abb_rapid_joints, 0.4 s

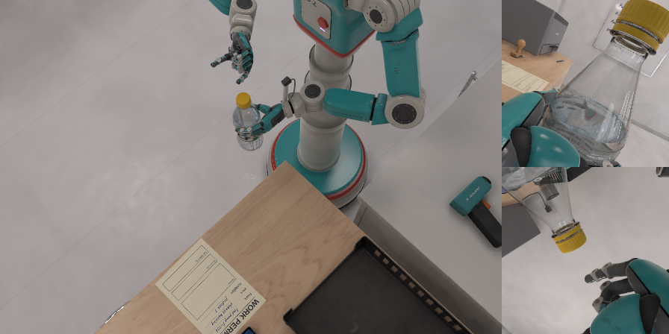R joints 62 54 -93 140 -47 -44 7, 327 -18 263, 98 12 14, -12 99 0, 40, tips 10 -3 82, 10 65 82, 4 29 49, -7 26 43, -15 26 39. L joints 13 40 -58 115 120 38 -4, 332 23 138, 50 -86 -12, -86 -50 -3, 52, tips 9 -7 83, 13 -72 78, 2 -67 84, -9 -70 80, -21 -72 65. Torso joints 405. Camera 651 484 1155, -22 -32 -92, -73 68 -7
T_ROB_R: MoveAbsJ [61.9,54.0,-92.5,139.7,-47.1,-44.1,7.0], vmax, fine, tool0;
T_ROB_R: g_MoveTo 40.3;
T_ROB_R: Set_thumb [10.3,-3.5,81.9];
T_ROB_R: Set_index [9.6,64.7,82.2];
T_ROB_R: Set_middle [4.4,28.8,49.0];
T_ROB_R: Set_ring [-6.9,26.3,43.4];
T_ROB_R: Set_little [-14.6,26.0,38.9];
T_ROB_L: MoveAbsJ [13.4,39.5,-58.3,115.3,120.0,37.6,-4.4], vmax, fine, tool0;
T_ROB_L: g_MoveTo 52.2;
T_ROB_L: Set_thumb [9.3,-7.4,83.1];
T_ROB_L: Set_index [12.7,-72.2,77.7];
T_ROB_L: Set_middle [2.1,-66.7,83.7];
T_ROB_L: Set_ring [-8.9,-70.0,79.9];
T_ROB_L: Set_little [-21.1,-72.2,65.4];
Set_torso [404.6];

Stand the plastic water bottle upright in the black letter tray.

T_ROB_R: MoveAbsJ [62.1,65.4,-87.4,140.1,-54.3,-29.0,20.8], vmax, fine, tool0;
T_ROB_R: g_MoveTo 40.5;
T_ROB_R: Set_thumb [10.8,-4.2,81.5];
T_ROB_R: Set_middle [4.4,28.8,49.1];
T_ROB_R: Set_ring [-6.9,26.3,42.8];
T_ROB_R: Set_little [-14.2,26.1,38.2];
T_ROB_L: MoveAbsJ [8.8,51.7,-49.9,120.0,122.2,43.4,2.2], vmax, fine, tool0;
T_ROB_L: g_MoveTo 37.2;
T_ROB_L: Set_thumb [10.7,-42.7,72.0];
T_ROB_L: Set_index [13.0,-67.3,78.9];
T_ROB_L: Set_middle [3.8,-48.6,82.8];
T_ROB_L: Set_ring [-8.0,-64.7,81.3];
T_ROB_L: Set_little [-20.7,-68.9,67.8];
